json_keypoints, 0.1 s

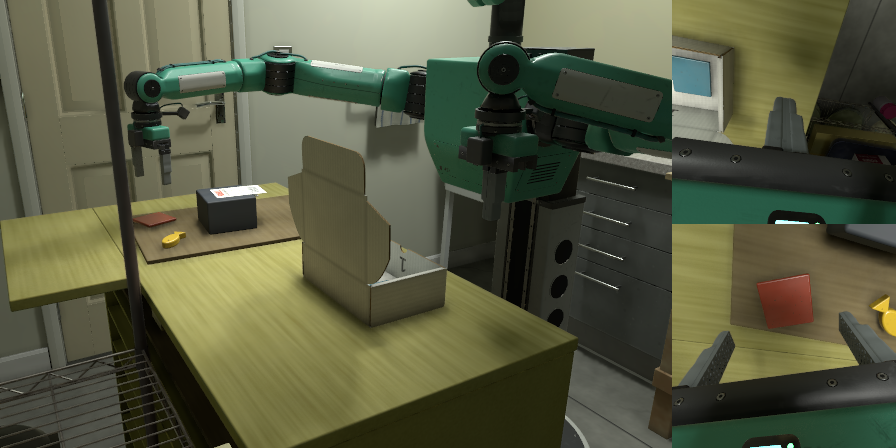R 761 -420 127, 1 0 -100, -31 95 -1, 108. L 452 387 202, 0 0 -100, 0 100 0, 0. Base. Camera 1078 991 463, -48 -82 -32, -86 51 0
{"right": {"points": [760.1, -419.9, 246.7, 780.8, -481.0, 127.0, 741.3, -359.6, 126.4]}, "left": {"points": [451.6, 386.3, 321.8, 452.0, 396.7, 201.9, 452.0, 376.7, 201.8]}, "base": [0.0, 0.0, 0.000]}

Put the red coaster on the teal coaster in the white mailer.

{"right": {"points": [765.7, -416.3, 213.6, 784.9, -474.2, 93.9, 748.1, -359.3, 93.2]}, "left": {"points": [451.2, 386.3, 322.0, 451.7, 396.8, 202.0, 451.7, 376.8, 202.0]}, "base": [0.0, -0.1, 0.000]}
